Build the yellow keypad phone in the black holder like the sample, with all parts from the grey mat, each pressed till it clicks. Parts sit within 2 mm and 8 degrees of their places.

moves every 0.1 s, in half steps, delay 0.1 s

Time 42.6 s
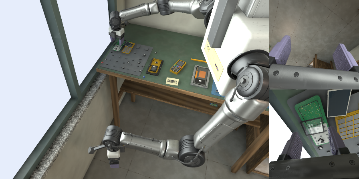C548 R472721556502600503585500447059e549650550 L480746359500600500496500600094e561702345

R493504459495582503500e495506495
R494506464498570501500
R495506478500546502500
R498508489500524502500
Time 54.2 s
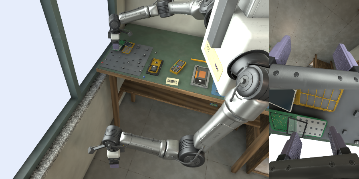C548 R470723548500600502513502401061e549653549 L480746359500600500496500600094e561702345

R503500497498408500500
R502498499500408500500
R502500499500412498500
R502502499499428498500
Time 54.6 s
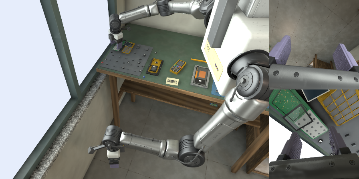C548 R471723548499600501572501430061e549651549 L480746359500600500496500600094e561702345

R502502500498444500500
R500502500500466500500
R500502500500486500500
R500502500500496500500
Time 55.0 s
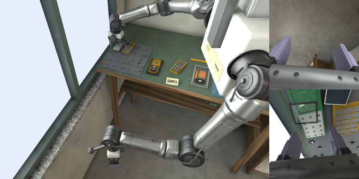C548 R471723548500600500594500466061e549651549 L480746359500600500496500600094e561702345

hold
hold
hold
R500510500
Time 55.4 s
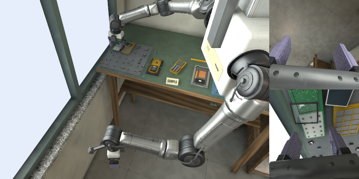C548 R471724548500600500595500468061e549651549 L480746359500600500496500600094e561702345

R500520500
R500524498
R500520498
R500514500
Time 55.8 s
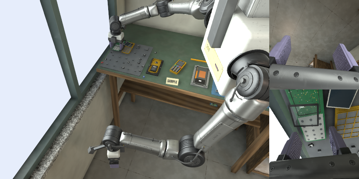C548 R471727548500600500595500467061e548652548 L480746359500600500496500600094e561702345

R500508500
hold
hold
R500500500500500500480
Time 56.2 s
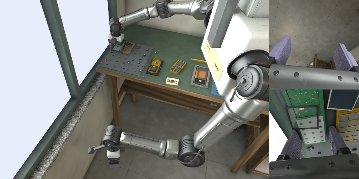C548 R471729547500600500595500468061e548653548 L480746359500600500496500600094e561702345

hold
hold
hold
hold
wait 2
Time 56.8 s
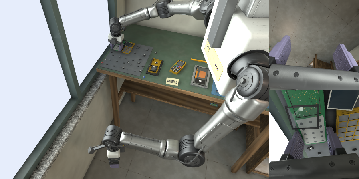C548 R471729547500600500595500468051e548653548 L480746359500600500496500600094e561702345

hold
R500482502
R500460500
R506428493500492500500
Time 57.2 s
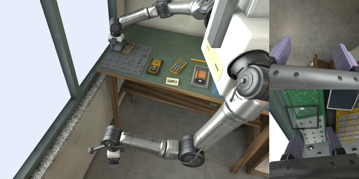C548 R471728547500600500595500468051e548653548 L480746359500600500496500600094e561702345

R514408483500480500500e523450534
R526402469500460500500e528442537
R538408453500444498500
R544420442500432498500
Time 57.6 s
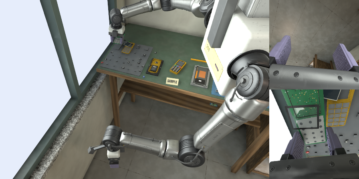C548 R474710544499600500598501481051e553644554 L480746359500600500496500600094e561702345

R547430439499428498500
R549440438499426498500
R549450438498424500500
R549462438498424500500
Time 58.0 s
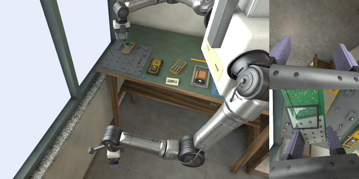C548 R483695532500600501595500531051e559635559 L480746359500600500496500600094e561702345

R550470436500426498500
R548482435500426498500
R547492437498424500500
R549498438498424500500
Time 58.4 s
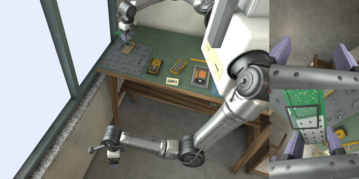C548 R493688519500600501566500575051e562632561 L480746359500600500496500600094e561702345

R547498441500428498500
R539500447500438498500
R530500458500452500500
R520500476498472500500
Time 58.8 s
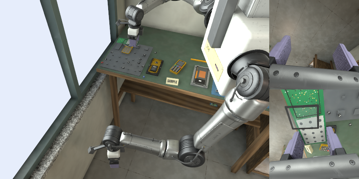C548 R502688506500600500520500598051e562633561 L480746359500600500496500600094e561702345

R511500488498486500500
hold
hold
hold
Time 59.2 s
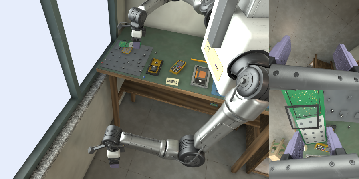C548 R505688503500600500506500600051e562633561 L480746359500600500496500600094e561702345

L499502504
L489504522505500505500e498498501
L474510551511500515500e493498504
L462514584519498523500e490498506
